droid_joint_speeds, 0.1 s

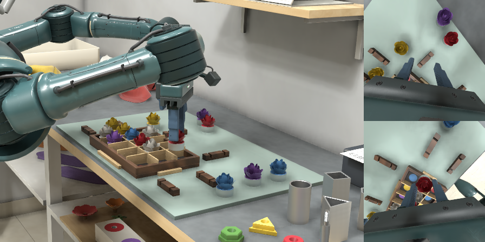R joints 114 34 -106 100 -71 85 -72, 451 -127 103, 1 0 -100, -70 -71 -1, 39. L joints 103 19 -99 73 91 -88 87, 576 108 90, 19 12 -98, 55 -84 0, 52. Torso joints 251. Base. Camera -196 -1237 514, 49 82 -29, 86 -51 2

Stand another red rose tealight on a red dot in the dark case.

[0.15, -0.02, 0.11, 0.56, 0.12, -0.06, 0.56, 0.67, -0.11, -0.27, -0.10, -0.95, -0.25, 0.37, -0.97, 0.53, -0.005, 0.000, 0.000, 0.00]
